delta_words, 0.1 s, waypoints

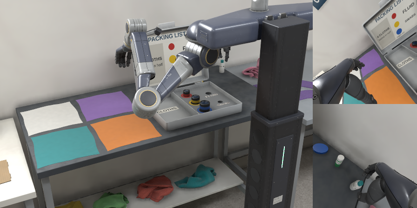R 354 832 2217, 0 100 0, -43 0 90, 49, tips 15 15 124, 24 78 126, 6 79 125, -10 40 66, -21 39 60. L -125 631 1587, 0 100 0, 43 0 -90, 96, tips 15 12 123, 21 -106 124, 4 -106 125, -13 -107 122, -28 -104 102. Base. Camera 924, -2 45 89, 100 3 0

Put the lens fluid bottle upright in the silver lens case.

R left 1 down 35 away 3 tipaway 0 close 2t500503500i499498500m500500500r500500499l500500500 L near 1 tipaway 0 B501500500
